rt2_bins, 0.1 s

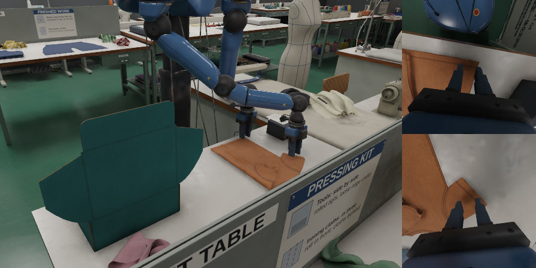R 556 184 35, 12 0 -99, 1 100 0, 30. L 303 128 29, 2 0 -100, 1 100 0, 29. Base. Camera 1222 -876 724, -70 55 -46, 61 79 3

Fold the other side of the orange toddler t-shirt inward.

0 128 128 128 128 128 128 175 128 128 128 128 128 128 177 128 128 128
